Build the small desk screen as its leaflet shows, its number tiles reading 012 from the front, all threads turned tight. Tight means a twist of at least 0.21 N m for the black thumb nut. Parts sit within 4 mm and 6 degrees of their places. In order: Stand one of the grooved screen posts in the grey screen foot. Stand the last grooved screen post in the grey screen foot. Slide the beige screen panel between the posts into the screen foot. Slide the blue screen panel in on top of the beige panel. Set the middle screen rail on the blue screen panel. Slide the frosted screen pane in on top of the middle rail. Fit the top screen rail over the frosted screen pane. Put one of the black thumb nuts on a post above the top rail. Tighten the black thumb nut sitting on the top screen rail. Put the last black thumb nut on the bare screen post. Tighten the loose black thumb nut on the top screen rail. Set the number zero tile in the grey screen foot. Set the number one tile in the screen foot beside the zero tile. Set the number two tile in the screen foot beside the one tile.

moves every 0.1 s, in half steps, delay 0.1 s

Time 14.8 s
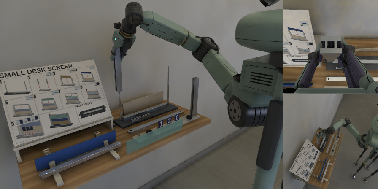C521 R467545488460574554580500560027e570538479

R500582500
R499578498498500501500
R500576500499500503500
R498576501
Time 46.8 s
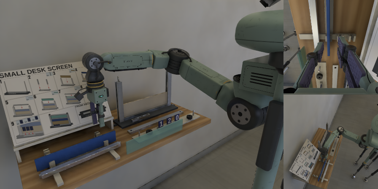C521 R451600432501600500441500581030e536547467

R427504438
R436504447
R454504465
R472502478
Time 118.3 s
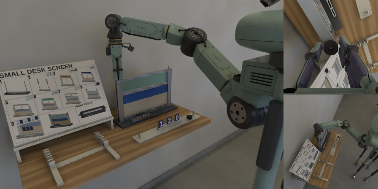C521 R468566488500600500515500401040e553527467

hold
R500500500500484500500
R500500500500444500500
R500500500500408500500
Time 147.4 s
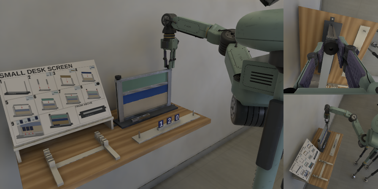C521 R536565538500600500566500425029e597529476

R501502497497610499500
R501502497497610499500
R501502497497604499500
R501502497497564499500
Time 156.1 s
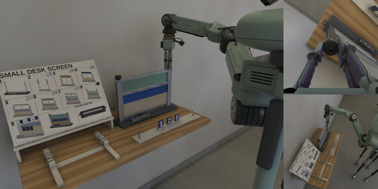C521 R537565538500600500464500407029e596527474

hold
R500500500500500500500
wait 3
R500500500500500500511
hold
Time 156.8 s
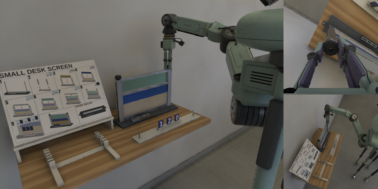C521 R537565538500600500460500408029e596526474

hold
hold
hold
R500500500498472501500
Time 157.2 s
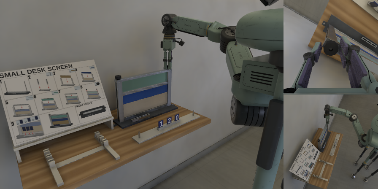C521 R537565538500600500460500408040e596526474

R497500499498430501500
R497502499500402500500
R500500500500392500500
R500500500500392500500
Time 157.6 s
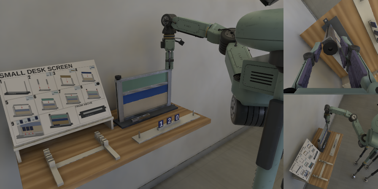C521 R536566538500600499510499401040e596528475

R500500500501390502500
R500500500501390502500
R502500499500394500500
R500500500500394500500
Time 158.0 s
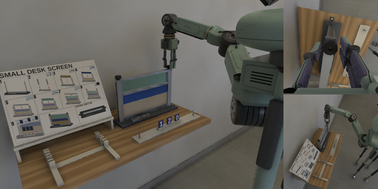C521 R537565538500600499578500437040e597531477

R498500501500392500500
R500500500500390500500
R500500500500394500500
R500500500500394500500
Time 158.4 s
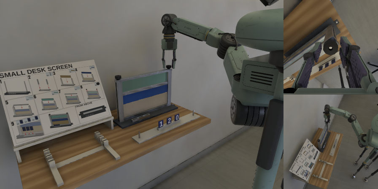C521 R537565538500600500600500510040e597534478

R500500500501392502500
R500502500501390502500
R500500500500394500500
R500500500500394500500
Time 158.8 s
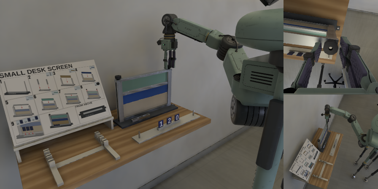C521 R537566538500600500565500576040e598536479

R500500500500392500500
R500500500500392500500
R500498500500392500500
R500500500500390500500
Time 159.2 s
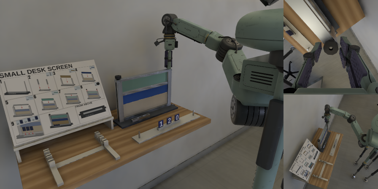C521 R537565538500600500492500600040e597538480

R500500500500392500500
R500500500500392500500
R500500500500392500500
R500500500500392500500
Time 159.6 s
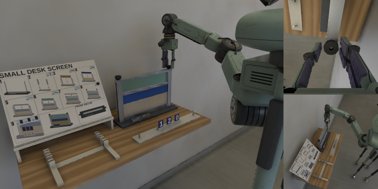C521 R537565538500600500425500566040e597540481

R500500500500390500500
R500500500500390500500e498498501
R500500500500394500500e501488496
R500500500500404500500
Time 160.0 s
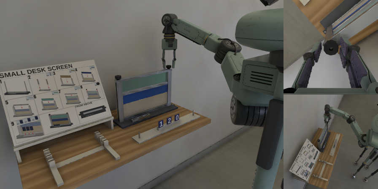C521 R537565538500600499400500494040e597541481

R500500500500424500500
R498500501500452500500
R500500500500480500500
hold
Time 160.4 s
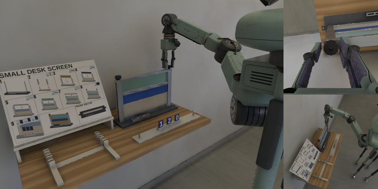C521 R537565538500600499414500449040e596540481

R500500500500500500483
hold
hold
hold
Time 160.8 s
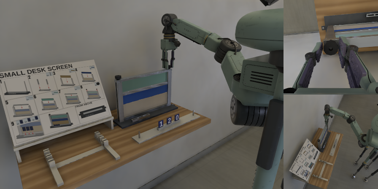C521 R537565538500600499414500448032e596540481

hold
hold
hold
R500500500500528500490
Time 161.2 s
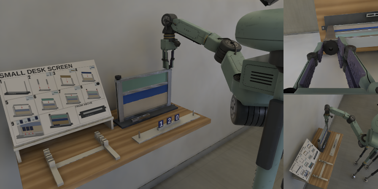C521 R537565538500600499414500448030e596540481

R500500500500572500500
R500500500500602500500
R500500500500610500500
R500500500500614500500
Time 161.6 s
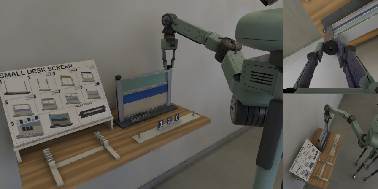C521 R537565538500600499400500498029e597540481

R500500500499614498500
R500500500499614498500
R500500500499614498500
R502500499499612498500
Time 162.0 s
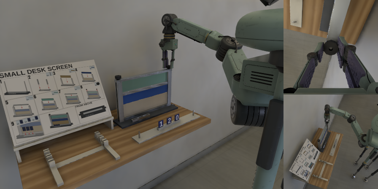C521 R536565538500600500431500572029e597538480

R502500499499612498500
R502500499499614498500
R502500499499614498500
R502500499499612498500
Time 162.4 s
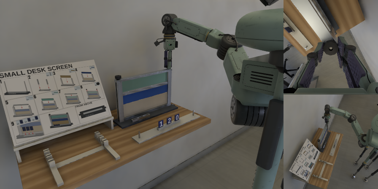C521 R536565538500600500504500600029e598535479

R502500499497614499500
R502500499497612499500
R502500499497612499500
R502500499497614499500
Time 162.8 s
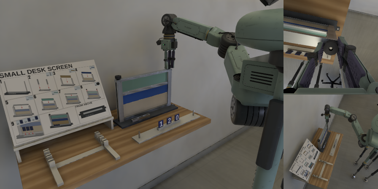C521 R536565538500600500575500566029e597533478

R502500499497614499500
R501500497499612498500
R501500497500614500500
R501500497499612498500e499498498
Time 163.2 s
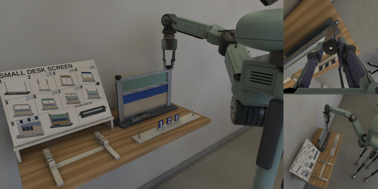C521 R536566538500600500600500491029e597530476

R501500497499614498500
R501500497499614498500
R501500497499612498500e499504503
R501500497499614498500
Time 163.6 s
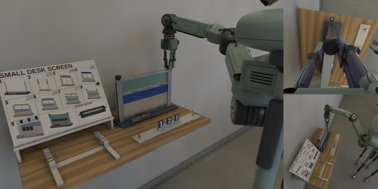C521 R537566538500600500562500422029e597529475

R501500497497616499500
R501500497497614499500
R499500498497612499500
R499500498497586499500
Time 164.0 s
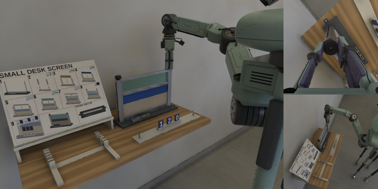C521 R537566538500600500486500401029e597528475

R499500498498542501500
hold
hold
R499500498498500501511
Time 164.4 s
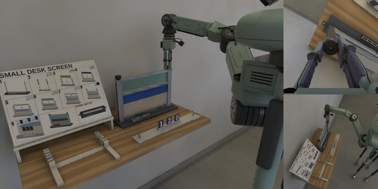C521 R537566538500600500458500409029e596526474

hold
R500500500
hold
hold
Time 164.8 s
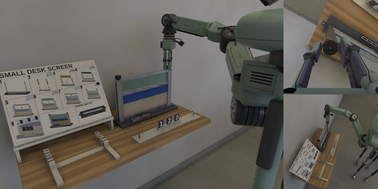C521 R537566538500600499458499409040e596526474

R500500500500472500500
R500500500500430500500
R500500500500404500500
R500500500500394500500
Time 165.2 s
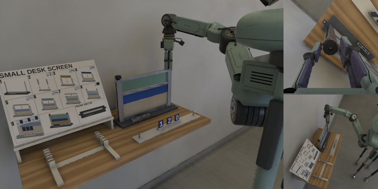C521 R537566538500600499489499401040e596527475

R500500500501392502500
R500500500501390502500
R502500499500392500500
R500500500500394500500
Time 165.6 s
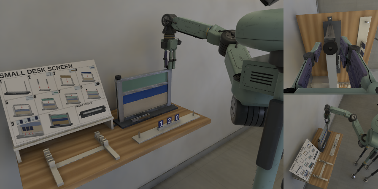C521 R537566538500600499562499421040e597530476

R498502501500392500500
R500500500501392502500
R500500500501390502500
R500500500500392500500
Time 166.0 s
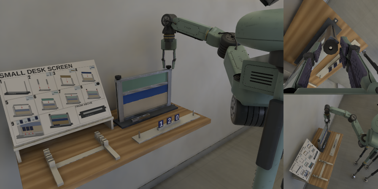C521 R537565538500600499599500488040e597533478

R500500500500394500500
R500500500500392500500
R502502499500392500500
R500500500500392500500
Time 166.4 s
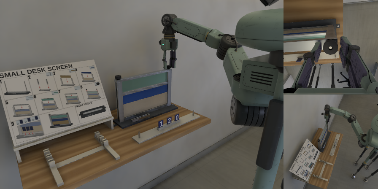C521 R537566538500600499580500560040e597536479

R500500500501392502500
R500500500501392502500
R500500500500392500500
R500500500500390500500
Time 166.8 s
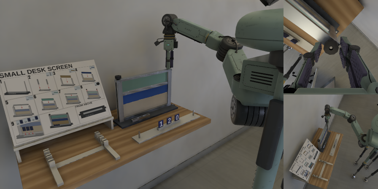C521 R537566538500600500515500599040e598538480

R500500500500392500500
R500500500500392500500
R500500500500390500500
R500500500500390500500
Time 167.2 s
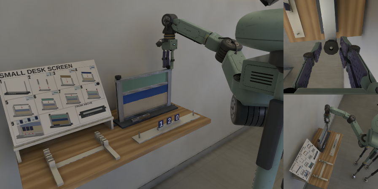C521 R537566538500600500434500575040e597540481

R500500500500390500500
R498500501500392500500
R498500501500392500500e498500501
R500500500500392500500e503490495
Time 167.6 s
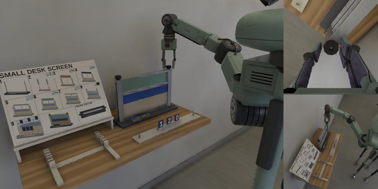C521 R537566538500600500401500517040e597541481

R502500499500402500500
R500500500500424500500
R498500501500454500500
R500500500500480500500
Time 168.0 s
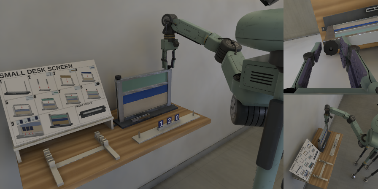C521 R537566538500600499411500455040e597540481

hold
R500500500500500500483
hold
hold
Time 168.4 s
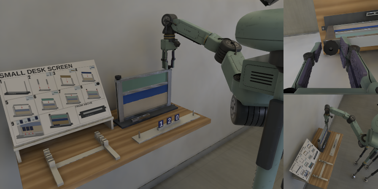C521 R537566538500600499413500451039e597541481

hold
hold
hold
hold
